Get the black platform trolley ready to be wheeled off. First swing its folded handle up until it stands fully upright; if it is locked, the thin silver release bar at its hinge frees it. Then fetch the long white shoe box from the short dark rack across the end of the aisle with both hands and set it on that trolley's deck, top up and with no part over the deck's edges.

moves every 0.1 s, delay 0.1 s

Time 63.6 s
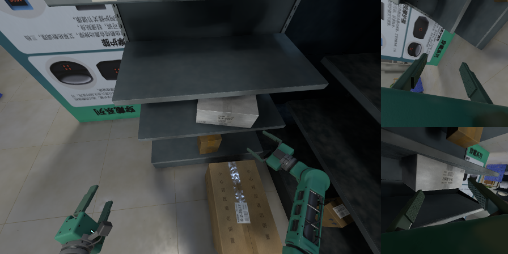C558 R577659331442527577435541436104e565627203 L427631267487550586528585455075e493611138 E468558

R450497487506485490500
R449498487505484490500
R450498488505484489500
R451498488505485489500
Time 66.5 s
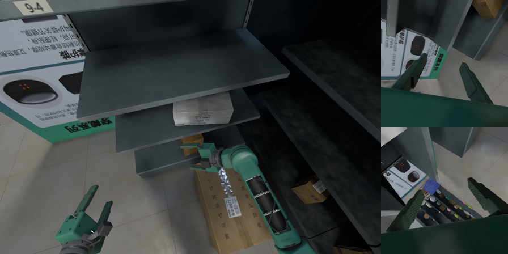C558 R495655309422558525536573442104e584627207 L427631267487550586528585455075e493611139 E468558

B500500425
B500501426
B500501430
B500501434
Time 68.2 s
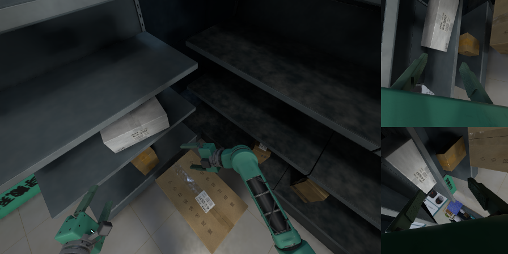C558 R496655309422558525536573442104e583627207 L427631267487550586528585455075e493611139 E469558

E592500
E602500
E592500
E562500
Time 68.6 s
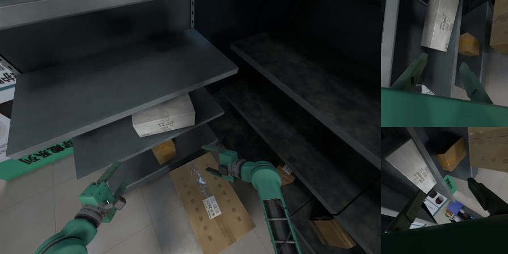C558 R521655306435558549515573434104e570627181 L442631289516550585512585448075e462611146 E488558

hold
hold
hold
hold
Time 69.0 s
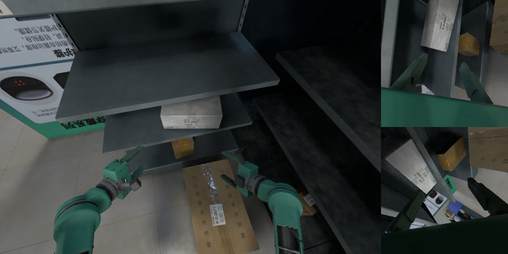C558 R536655300446558562501573432104e558627167 L455631300533550580501585447075e445611156 E500558

hold
hold
R502501507501501499481e500499500 L499504506500500500510e499507507
R504502515e502502511 L499509514e498513515
R507503525502502498500e501502510 L498515526e497520525
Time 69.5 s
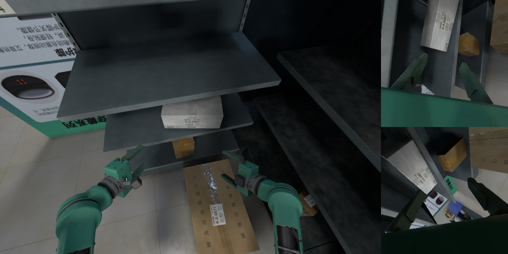C558 R536656302448558563501574433104e558626168 L455632302534550580500585447075e445611157 E500558

R510503535503504497500e502499510 L497520535e496520533
R513505542504505497500e502496513 L496523541499499501500e496516539
R514506546504505497500 L495527544
R514506547504505496500 L495528545
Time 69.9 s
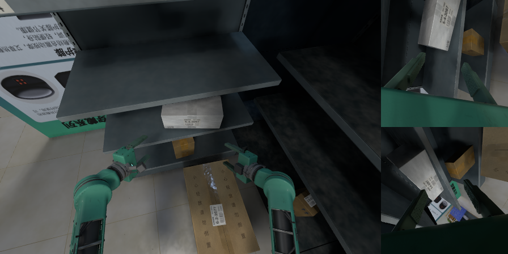C558 R541658316453556568499577436085e559626177 L454640317533551580500584446085e443619170 E500558

R514505547504505496500 L495529546500499501500
R514506546504505496500 L495528546
R515507544504506496500 L495528544
R514506542504506496500 L495526541499499501500
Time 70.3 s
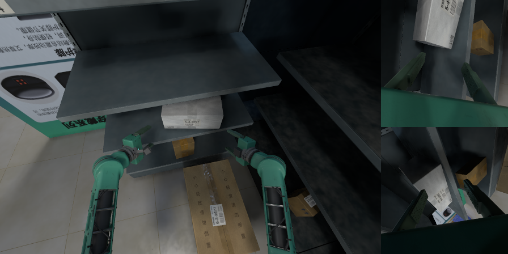C558 R546660336461554574500581441085e561626193 L452652336532551580500584446085e441622189 E500558

R512506537504505496500 L495524536
R509504528503503497500 L496519527
R506503518502502498500 L497513518
R503502508 L499507508
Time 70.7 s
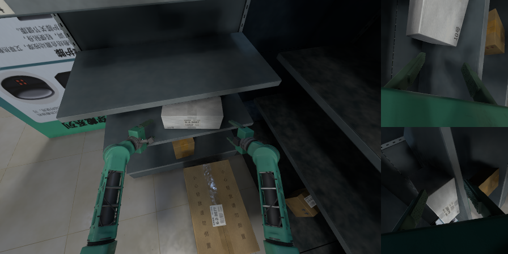C558 R551662350468552579500584445085e562625205 L450661350531552580500584446085e440622204 E500558

hold
hold
hold
hold
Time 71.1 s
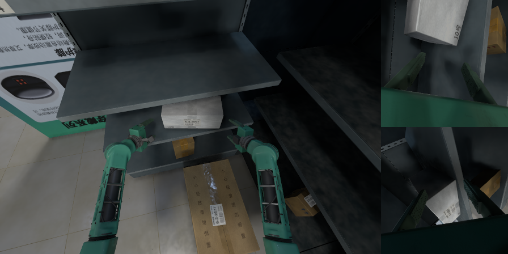C558 R551662351469552580500584445085e562625207 L450662351531552580500584445085e439621207 E500558

R499500508 L501500508
R498500516 L503500516
R497499527 L506499527
R496498534501501500500 L508498535
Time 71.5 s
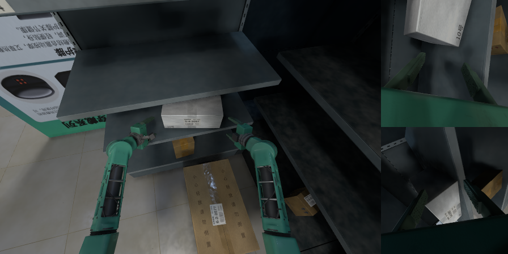C558 R551663356469552580500584445085e562624210 L451662356531552580500584445085e439620211 E500558

R496499538 L509499538
R495500536 L509499537
R493499528 L511500528
R489500518 L513500519
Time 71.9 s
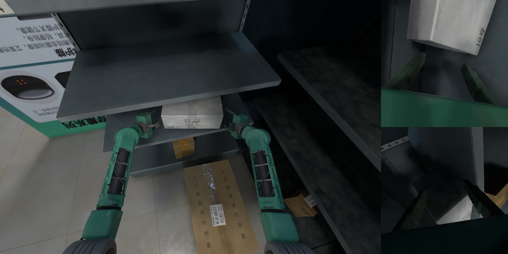C558 R548662370470551580500584446085e562619224 L455662371531552580500584446085e439615225 E500558

R486502508 L515501508
R485502501 L516502500
R486501495 L514501494
R485500489 L515501489
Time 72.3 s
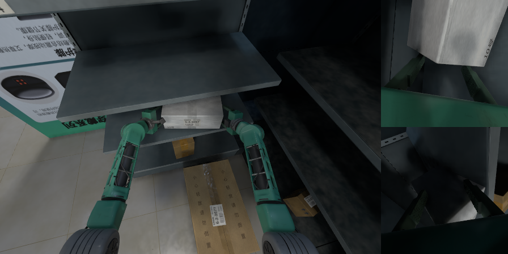C558 R544662374471552581500584446085e561616230 L460662375530552580500584446085e441612231 E500558

R484500480 L515501479
R486500473 L514501472
R492500473 L508501473
R499500480 L501501480
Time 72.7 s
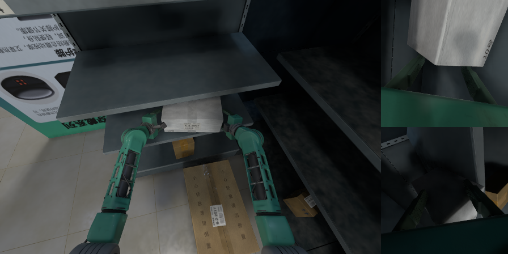C558 R544662367473552581500584446085e560619222 L460662367527552581500584446085e442615223 E500558

R508500494499496503500 L492501493499504497500
R515500505498496503500 L485501504498504497500
R512500518496495504500 L488499518496505496500
R504500527494493505500 L496499527493507495500
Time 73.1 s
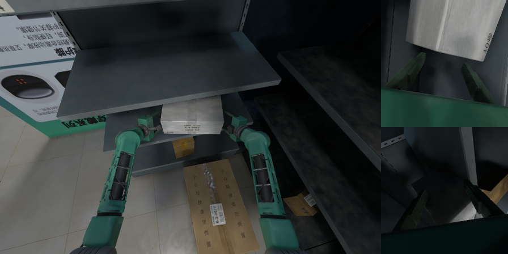C558 R547663365468553579499583444085e562620221 L456663366533553578500583444085e440616222 E500558

R500497528494494504500 L501498528494506496500
R500498521495495503500 L500498521495505497500
R500501507 L501502507
R500503498
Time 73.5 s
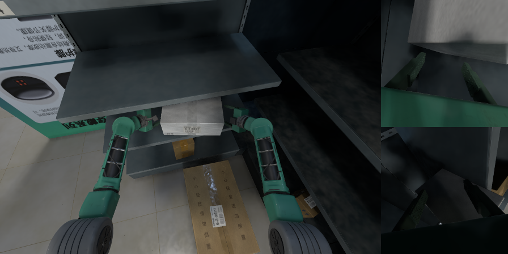C558 R548662375459556571500578438085e565611235 L456662375542557571500578438085e437607236 E500558

L500503496
hold
hold
hold
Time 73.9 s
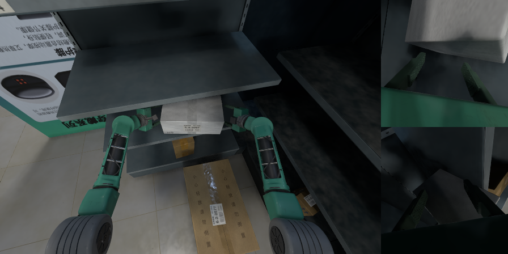C558 R548663375458557571500578437085e565610237 L456663375542557570500578437085e437606239 E500558

hold
R500500499 L500500499
R500500500
hold
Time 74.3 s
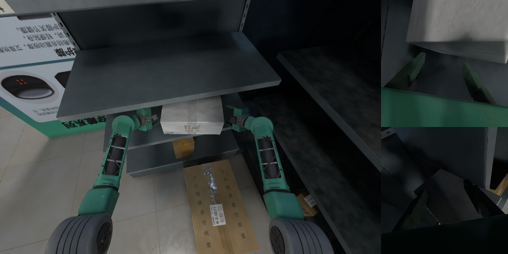C558 R548662375458557571500578437085e565610237 L456662375542557570500578437085e437606239 E500558

hold
hold
hold
R496500500 L504501500
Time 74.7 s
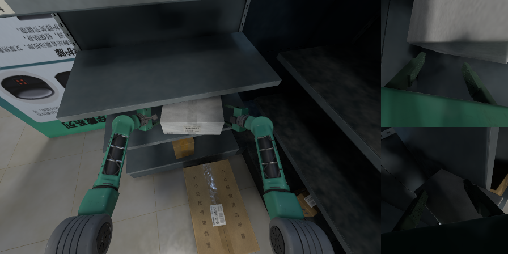C558 R548662375458557571500578438085e565610237 L456662375542557571500578437085e437606239 E500558

R489500500 L510500502500501500500
R484501500499501501500 L516500503
R483501500 L517500503500501500500
R482500500500501500500 L518501502
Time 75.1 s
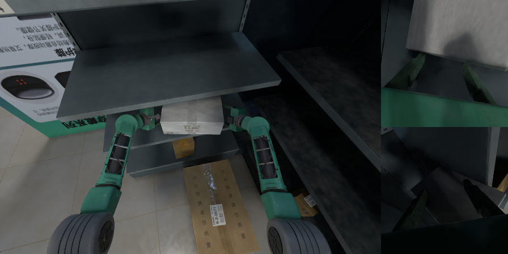C558 R544663375459557571499578437085e563610237 L460662376542557570500578437085e438605239 E500558

R479500500 L520501502500503499500
R482501500 L518502502
R485501500500497503500 L515502501
R487501500 L513502500
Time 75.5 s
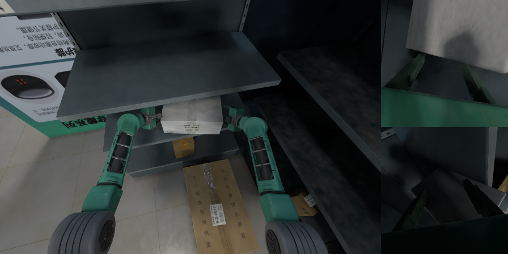C558 R543662375463558572499577437085e562610236 L460662377541558571499578437085e439605240 E500558

R488501500 L512502500
R488499500 L512499500
R487495500 L513496500
R487491500 L513491500
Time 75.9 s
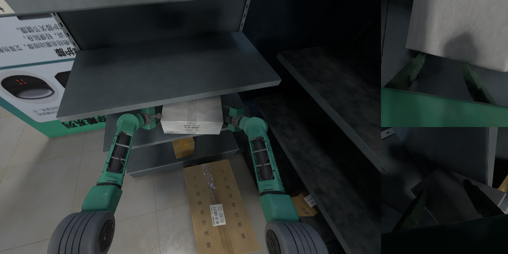C558 R543662375463558572499577437085e562611236 L460662377542558570499578437085e439605240 E500558

R487486501 L513487500500503498500
R488484502 L513485502
R488484503501497503500 L513485502
R488487503 L513487502
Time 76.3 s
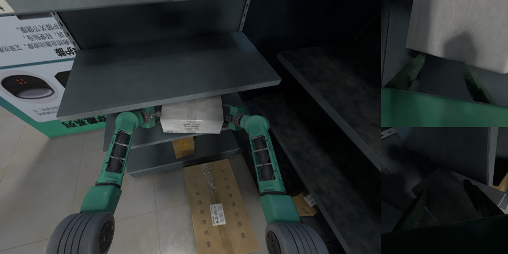C558 R543659374463559572498577436085e562610235 L460659377541558570499577437085e439604240 E500558

hold
hold
hold
R487496500 L513496498
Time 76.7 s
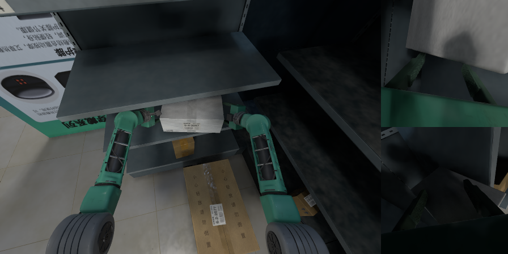C558 R543657374463559572498577436085e562610235 L460657377541558570499577437085e439604240 E500558

R487496494 L512496493
R487495485 L512495484
R487496477 L512496476
R487497470 L512497469
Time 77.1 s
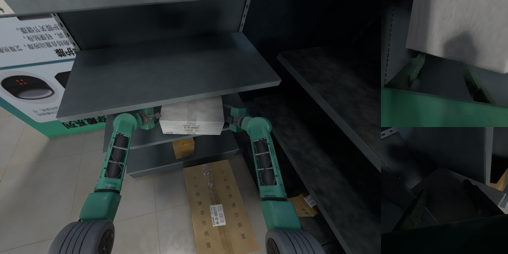C558 R543657370463559572498577436085e562612231 L460657372541558570499577437085e439607235 E500558

R487496468501496503500 L512497465
R487495466 L512495463
R487495465 L512495462500502498500
R487494464 L511494462
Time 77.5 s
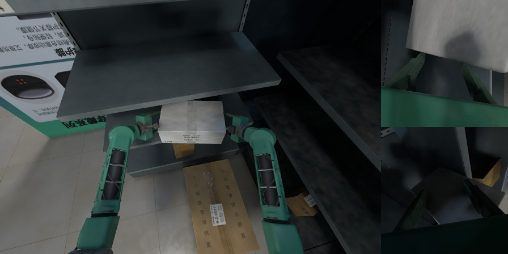C558 R543657355462559572499577436085e562619218 L460656357541558570499577437085e439614221 E500558

R487492465501496503500 L511493462
R488489466 L511490463501503497500
R488485469501495503500 L511486463501502497500
R488481469 L511482465
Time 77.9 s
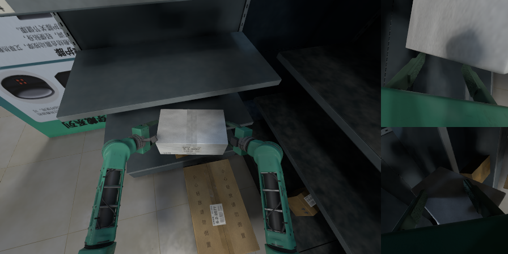C558 R543654340462559571499577436085e561622202 L460654341540558571500577437085e440618204 E500558

R489477471501495503500 L511479466501502497500
R489475472 L511475468501502498500
R490474474501495503500 L512473467501501498500
R490474476501495503500 L511473470
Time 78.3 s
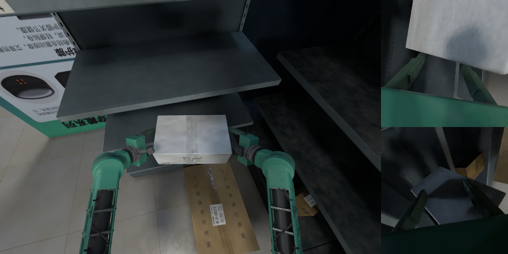C558 R543646327460559570501577436085e560622191 L460646326538558572501577437085e441618188 E500558

R490477477 L511477473501502497500
R489479481501496503500 L511480480
R489483487501496503500 L510484485
R489488493 L510487491500503498500
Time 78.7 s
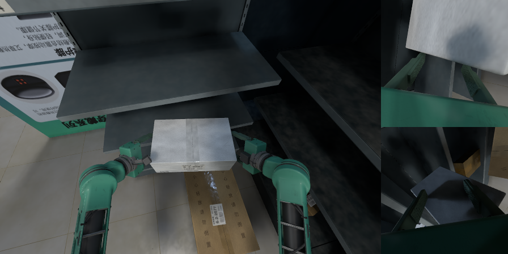C558 R543638317459559570503577436085e560621182 L460639315537558573503577437085e442616177 E500558

R490493498
hold
hold
hold
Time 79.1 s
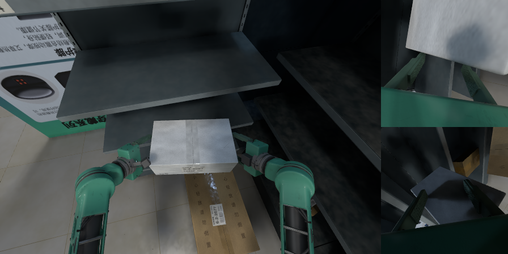C558 R543637316458559569503577436085e559621180 L460637313536559573503577436085e442615174 E500558

R490497502
hold
B497500500
B492500500
B487499501
B481499501
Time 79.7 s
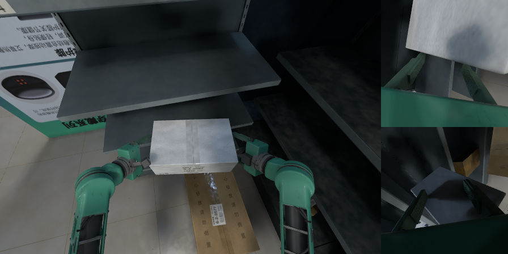C558 R543637316458559569503577436085e559621180 L460637313536558573503577437085e442616173 E500558

B475499501
B470499501
B466499501
L510497500 B461499501
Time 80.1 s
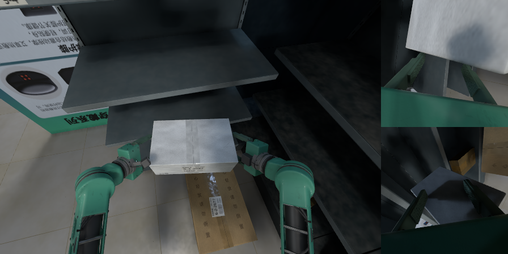C558 R543637316458559569503577436085e559621181 L460637313536558573503577436085e442615174 E500558

B457499501
B452498501
B448498501
B444498502
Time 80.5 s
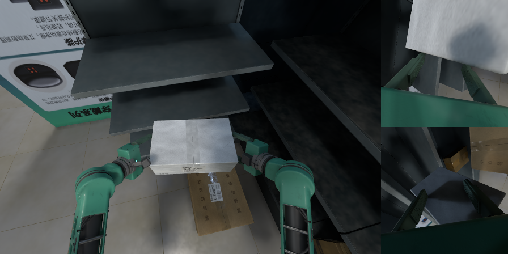C558 R543637316458559569503577436085e559621181 L460637313536558573503577436085e442615174 E500558

B441498502
B437498502
B436498502
B433498502
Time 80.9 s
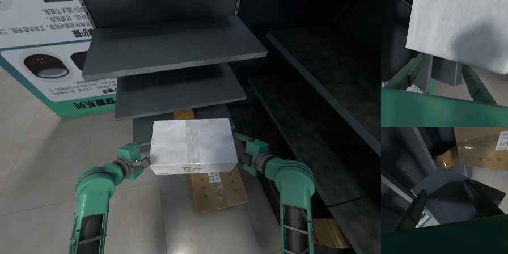C558 R543637316458559569503577436085e559621181 L460637313536558573503577436085e442615174 E500558

B431498501
B429497502
B428497502
B427498502
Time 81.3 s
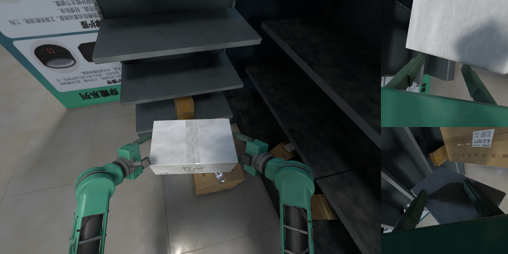C558 R543637316458559569503577436085e559621181 L460637313536558573503577436085e442615174 E500558

B427498502
B426497502
B428497502
B429498502
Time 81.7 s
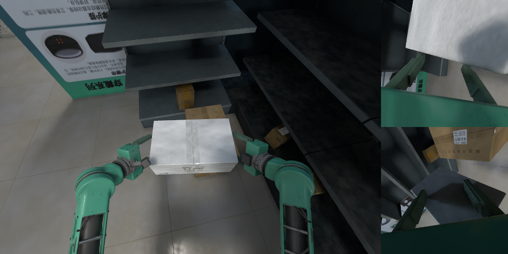C558 R543637316458559569503577436085e559621181 L460637313536559573503577436085e442615174 E500558

B429498502
B432497502
B434497502
B436498502
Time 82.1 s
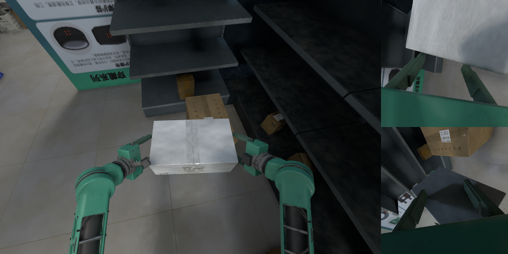C558 R543637316458559569503577436085e559621181 L460637313536559573503577436085e442615174 E500558

B439498502
B443498502
B446498501
B450499501
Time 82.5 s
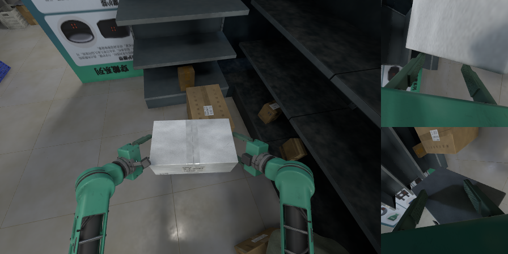C558 R543637316458559569503577436085e559621181 L460637313536559573503577436085e442615174 E500558

B454499501
B458498501
B463498501
B468499501
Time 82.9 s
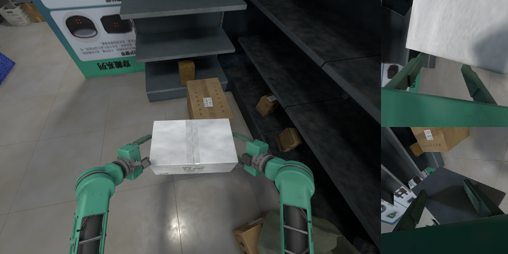C558 R543637316458559569503577436085e559621181 L460637313536559573503577436085e442615174 E500558

B473499501
B478499501
B484500501
B489500500
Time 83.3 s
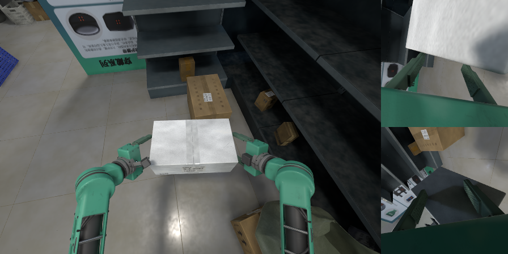C558 R543637316458559569503577436085e559621181 L460637313536559573503577436085e442615174 E500558

hold
B497500500
B495500500
B489500500
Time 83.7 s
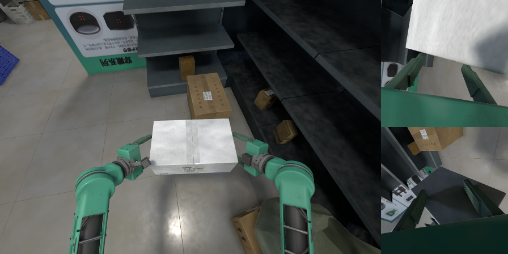C558 R543637316458559569503577436085e559621181 L460637313536558573503577436085e442615174 E500558

B483499500
B478499501
B473499501
B468499500
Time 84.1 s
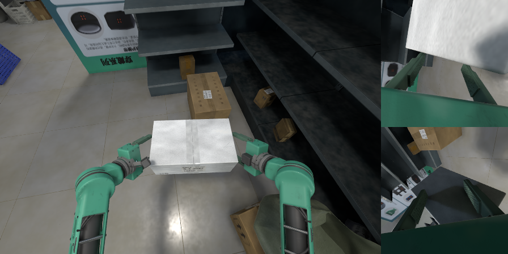C558 R543637316458559569503577436085e559621181 L460637313536558573503577436085e442615174 E500558

B463499500
B458499501
B454498501
B450498500
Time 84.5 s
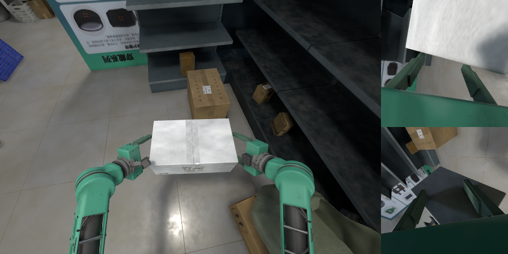C558 R543637316458559569503577436085e559621180 L460637313536558573503577437085e442616174 E500558

L511497500 B446498500
B442498501
B439498501
B437498501
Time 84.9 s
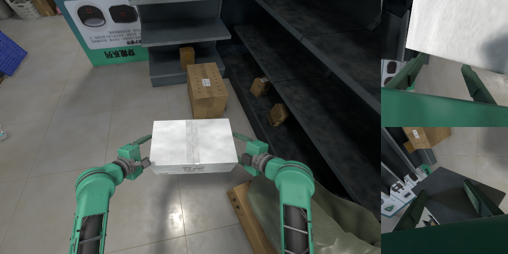C558 R543637316458559569503577436085e559621180 L460637313536558573503577437085e442615174 E500558

B434498501
B432498501
B430498501
B428497501
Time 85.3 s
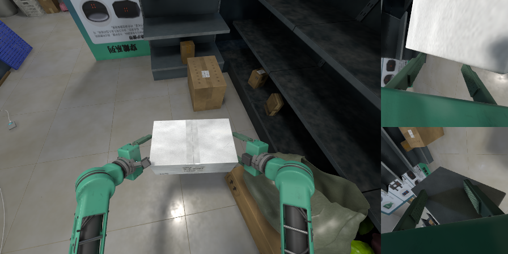C558 R543637316458559569503577436085e559621181 L460637313536558573503577436085e442615174 E500558

B427497501
B427497501
B427498501
R489496502 B427498501
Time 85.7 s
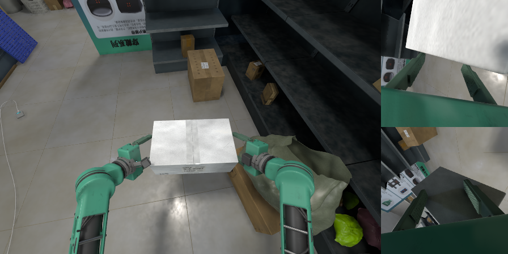C558 R543637316459559569503577436085e559621181 L460637313536559573503577436085e442615174 E500558

B427498501
B429497501
B431497501
B432498501
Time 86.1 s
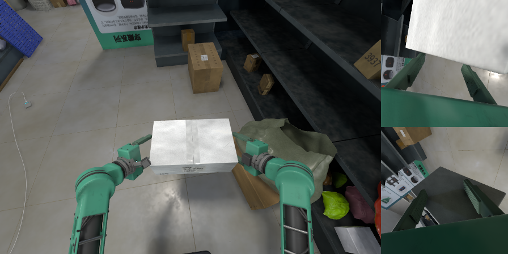C558 R543637316458559569503577436085e559621181 L460637313536559573503577436085e442615174 E500558

B434498501
B438498501
B440498501
B443498500
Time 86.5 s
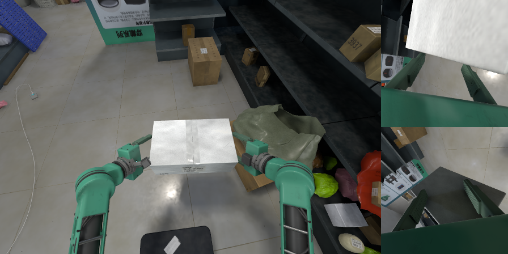C558 R543637316459559569503577436085e559621181 L460637313536559573503577436085e442615174 E500558

B446498500
B451498501
B455499501
B459499501
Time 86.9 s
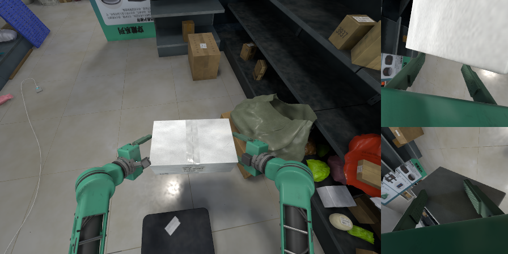C558 R543637316459559569503577436085e559621181 L460637313536559573503577436085e442615174 E500558

B464499500
B469499500
B474499500
B479499501
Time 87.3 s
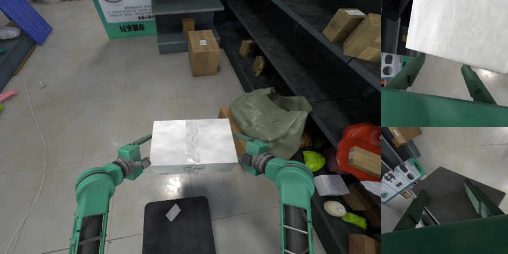C558 R543637316459559569503577436085e559621181 L460637313536559573503577436085e442615174 E500558

B484499500
B490500500
B495500500
hold
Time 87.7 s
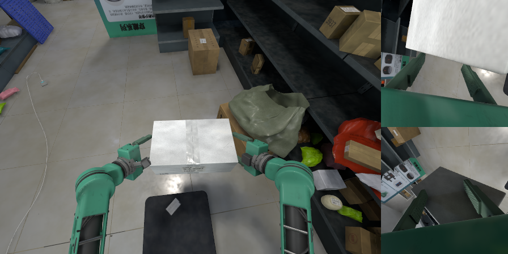C558 R543637316459559569503577436085e559621181 L460637313536559573503577436085e442615174 E500558

hold
hold
hold
hold
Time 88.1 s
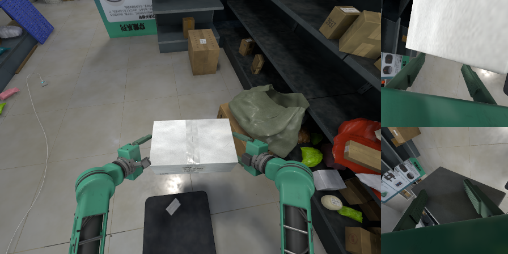C558 R543637316459559569503577436085e559621181 L460637313536558573503577436085e442615174 E500558

hold
hold
hold
B499501501
